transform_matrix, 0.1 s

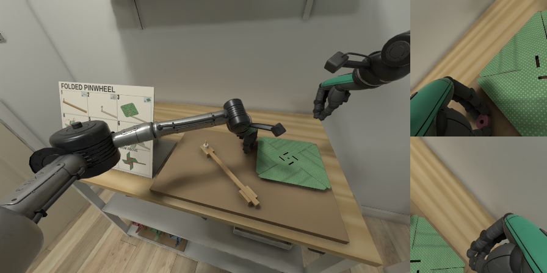R 658 -168 176, 0 0 -100, 97 26 0, 0, tips 15 41 124, 24 50 125, 7 50 125, -10 41 60, -21 40 55. L 628 22 34, 0 0 -100, -97 24 1, 15, tips 15 -31 124, 24 -60 126, 6 -62 126, -10 -43 56, -22 -42 51. Base. Head 17 26. Camera 197 27 440, 72 26 -64, 28 -96 -7
right matrix: -0.257 0.966 -0.004 0.658 0.966 0.257 0.005 -0.168 0.006 -0.002 -1.000 0.176; gripper: 0.000; thumb: 0.015 0.041 0.124; index: 0.024 0.050 0.125; middle: 0.007 0.050 0.125; ring: -0.010 0.041 0.060; little: -0.021 0.040 0.055
left matrix: -0.243 -0.970 -0.004 0.628 -0.970 0.243 0.003 0.022 -0.002 0.005 -1.000 0.034; gripper: 0.015; thumb: 0.015 -0.031 0.124; index: 0.024 -0.060 0.126; middle: 0.006 -0.062 0.126; ring: -0.010 -0.043 0.056; little: -0.022 -0.042 0.051
base: 0.000 0.000 0.000
head: 0.297 0.454

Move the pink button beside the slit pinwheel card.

right matrix: -0.257 0.967 -0.004 0.658 0.966 0.257 0.005 -0.168 0.006 -0.002 -1.000 0.176; thumb: 0.015 0.044 0.123; index: 0.023 0.047 0.124; middle: 0.006 0.047 0.124; ring: -0.010 0.041 0.061
left matrix: -0.242 -0.970 -0.005 0.627 -0.970 0.242 0.003 0.022 -0.002 0.005 -1.000 0.033; gripper: 0.001; thumb: 0.015 -0.034 0.123; index: 0.024 -0.058 0.125; middle: 0.006 -0.060 0.125; ring: -0.010 -0.042 0.056
